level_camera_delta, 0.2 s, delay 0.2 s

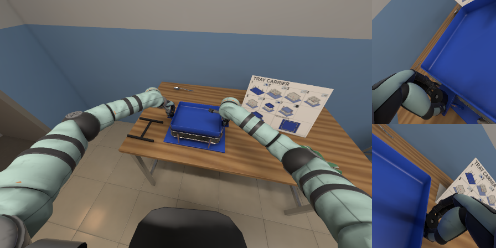R 224 522 481, -1 100 -1, 58 1 82, 23, tips 11 22 104, 18 59 105, 3 57 105. L -95 518 547, 0 100 -1, -46 -1 -89, 23, tips 13 -24 104, 17 -60 105, 3 -58 105. Base. Head 4 44. Camera 647, 0 75 67, 100 0 0

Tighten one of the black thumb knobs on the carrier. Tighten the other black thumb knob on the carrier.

R500499501501474499508t502497500i500504500m500504500 L501501500500474500506t499503500i500498500m500497500 B500500500 E499500
